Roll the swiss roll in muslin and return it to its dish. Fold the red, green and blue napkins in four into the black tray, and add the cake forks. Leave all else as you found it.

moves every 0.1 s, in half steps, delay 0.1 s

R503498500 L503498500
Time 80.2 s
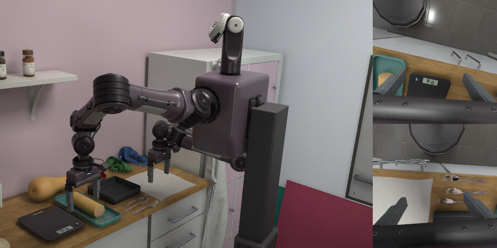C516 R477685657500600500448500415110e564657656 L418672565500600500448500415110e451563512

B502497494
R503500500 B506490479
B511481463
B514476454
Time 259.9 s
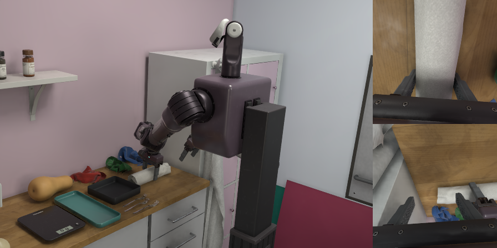C516 R507684721462587532436500423080e589657643 L463710716493599507424490564062e472631632

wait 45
L502498496501500502497
hold
L500498497
hold
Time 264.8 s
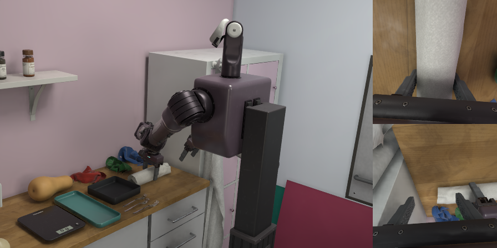C516 R507684721462587532436500423080e589657643 L464710716492599507424489564062e472632632

L500498497500500500497
hold
hold
hold
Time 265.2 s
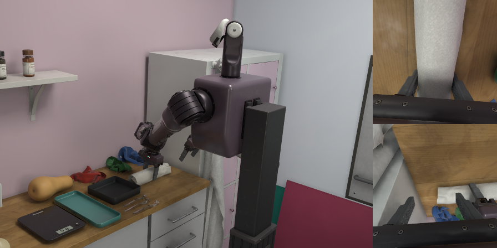C516 R507684721462587532436500423080e589657643 L463710716492599507424489564056e472631632

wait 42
L500498497500500500497
hold
hold
hold
L500496497502500499497
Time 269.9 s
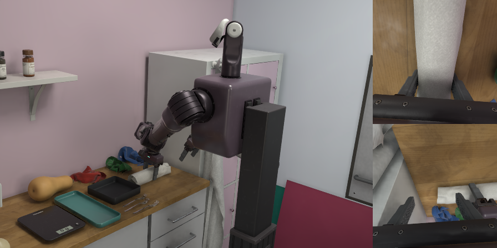C516 R507684721462587532436500423080e589657643 L463710716492599507424489564054e472631632

hold
hold
L502498496
hold
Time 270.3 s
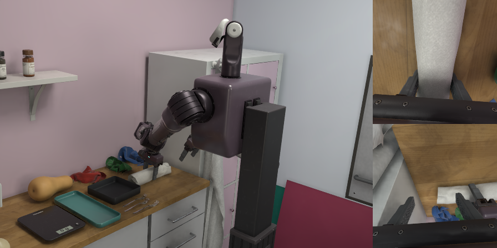C516 R507684721462587532436500423080e589657643 L463710716492599507424489564053e472631632

hold
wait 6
L499492496
L499488496
L502484496501500502500
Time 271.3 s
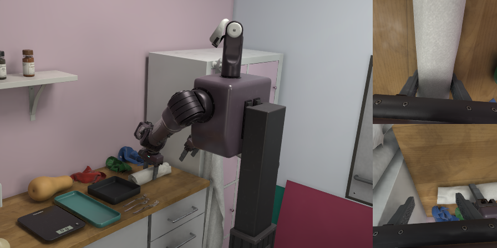C516 R507684721462587532436500423080e589657643 L463710716492599507424489564053e472632632

L502480496502500503500
L501476494502500503500
L501476494502500503500
L502480496
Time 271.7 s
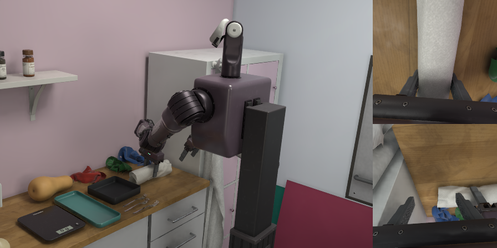C516 R508684721462587532436500423080e589657643 L464706716490599509424487564053e471633631

L502486496
hold
L500496497
hold
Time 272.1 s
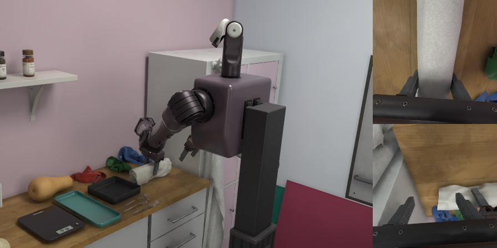C516 R507684721462587532436500423080e589657643 L464704715490599509425486564053e471633630

hold
hold
hold
hold
